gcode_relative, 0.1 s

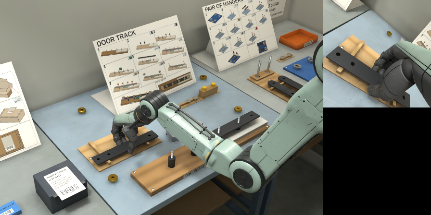R 653 209 879, 0 0 -100, 99 17 0, 34, tips 20 29 149, 31 83 150, 8 83 150, -13 48 77. Base. Camera -355 666 1812, 71 -41 -57, -48 -87 4

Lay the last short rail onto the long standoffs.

G91 G1 X-0.3 Y-0.1 Z3.5 A0.0 B0.0 C0.0 S18.5
M100 (thumb) 0.1 2.1 -0.3
M100 (index) 0.0 -2.2 -0.1
M100 (middle) 0.3 -1.1 0.6
M100 (ring) 0.0 0.1 -2.4
